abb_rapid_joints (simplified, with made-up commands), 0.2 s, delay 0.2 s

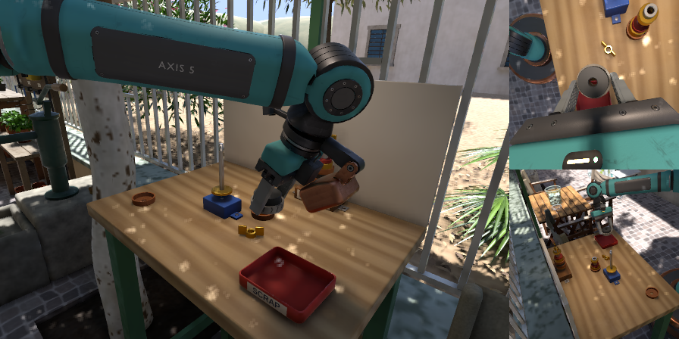R joints 19 2 97 19 98 48, 606 -107 134, -17 40 -90, 92 40 1, 58. Camera 369 -516 366, 42 84 -35, 90 -45 2
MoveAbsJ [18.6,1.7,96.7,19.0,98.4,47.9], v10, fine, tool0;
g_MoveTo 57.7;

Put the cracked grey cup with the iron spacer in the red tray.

MoveAbsJ [24.5,4.9,99.8,16.7,94.1,40.3], v300, fine, tool0;
g_MoveTo 46.6;
